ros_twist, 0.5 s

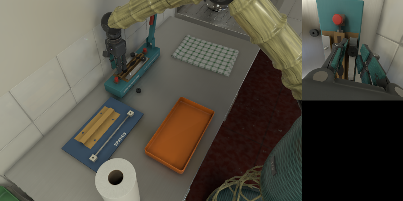R 860 -379 92, -1 1 -100, 85 -52 -1, 33. Base. Camera 520 365 832, 15 -60 -78, -97 -23 -1

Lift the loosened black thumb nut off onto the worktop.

twist: {linear: {x: 0.000, y: 0.002, z: 0.000}, angular: {x: 0.00, y: 0.00, z: 0.13}}
gripper: {position: 0.014}
cmd_vel: {linear: {x: 0.000, y: 0.000}, angular: {z: 0.000}}
